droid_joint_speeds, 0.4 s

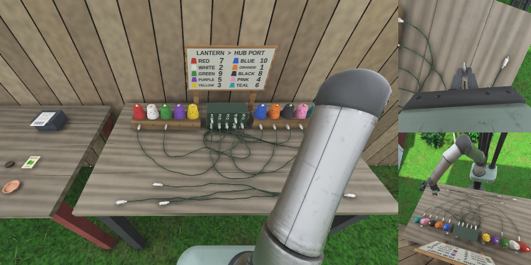R joints 22 36 -27 99 17 35 12, 461 -410 106, 10 -24 -97, -92 -40 0, 12. Torso joints 490. Base. Head 0 46. Camera 13 150 703, 70 0 -72, 0 -100 0

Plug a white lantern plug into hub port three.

[-0.35, -0.18, 0.11, 0.17, -0.16, -0.03, -0.04, 1.00, 0.000, 0.000, 0.000, 0.000, 0.00, 0.00]
